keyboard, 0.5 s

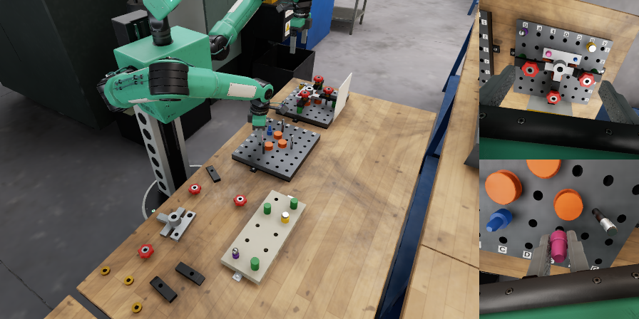R 51 757 956, 0 100 0, -13 0 -99, 21. L 232 538 1307, -1 100 0, 51 1 86, 110. Base. Camera 824, -3 67 74, 100 4 0

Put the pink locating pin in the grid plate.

R> f11 x21
